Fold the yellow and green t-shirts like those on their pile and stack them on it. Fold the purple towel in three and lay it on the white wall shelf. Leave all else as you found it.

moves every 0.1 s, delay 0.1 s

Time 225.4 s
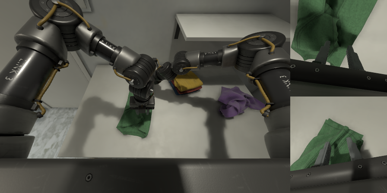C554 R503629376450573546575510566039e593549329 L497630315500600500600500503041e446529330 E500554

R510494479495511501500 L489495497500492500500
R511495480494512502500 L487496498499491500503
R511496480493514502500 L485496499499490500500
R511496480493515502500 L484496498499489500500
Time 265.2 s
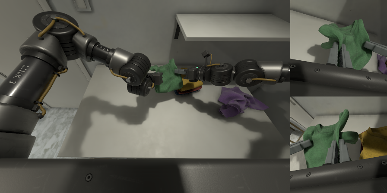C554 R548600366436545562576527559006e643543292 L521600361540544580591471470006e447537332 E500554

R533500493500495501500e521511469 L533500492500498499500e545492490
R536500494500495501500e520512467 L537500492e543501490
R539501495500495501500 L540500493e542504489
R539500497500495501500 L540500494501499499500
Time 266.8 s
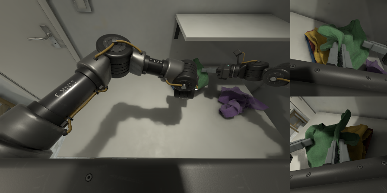C554 R585604375426540554566526571006e650550280 L559604367535539585593472475006e476551324 E500554

R496504521501501500500 L495504521501500501500e488507506
R495503520 L494502521500499501500e490506505
R494501521500501500500 L494502521e493501504
R494501521501502499500 L493502521500499500500e494498502
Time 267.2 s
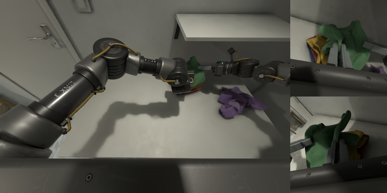C554 R583606384426540555566526571006e646552288 L557606376533539586593473476006e473553326 E500554

R494502520 L493502520500499501500
R493502518 L494501517500498501500
R494501516500501500500 L495501515
R495500513 L495501512
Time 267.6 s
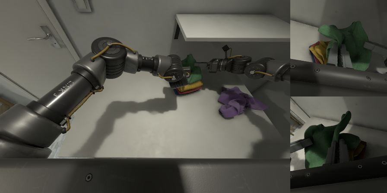C554 R581607392427540556567525570006e642553294 L555607384531539587594474478006e472553327 E500554

R496501509500501499500 L495500510500499500500
R498500505 L497499506
hold
hold
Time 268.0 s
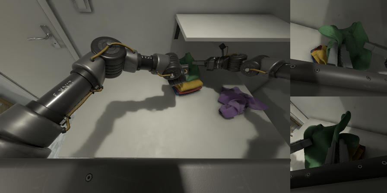C554 R580607396429541557568524569006e640553297 L554607388530539587594474479006e472553327 E500554

L500500499
hold
hold
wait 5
R499499501 L500497501
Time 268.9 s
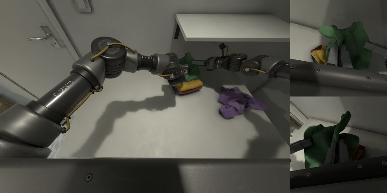C554 R580607396429541557568524569006e640553297 L554607387530539587594474479006e472553327 E500554

R499499502 L500494502500499501500
R499499503 L499492503
R499499503 L499491503500498501500
R499498503 L499490504499498501500
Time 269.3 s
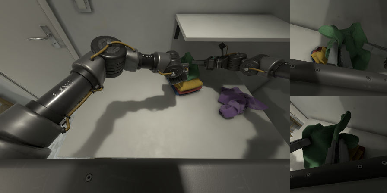C554 R579607397428541557568524569006e640553297 L553604389528540587595475481006e472552326 E500554

R499498503 L500490503499498501500
R499498503 L499492503500498501500
R499498502 L500494502
R499499501
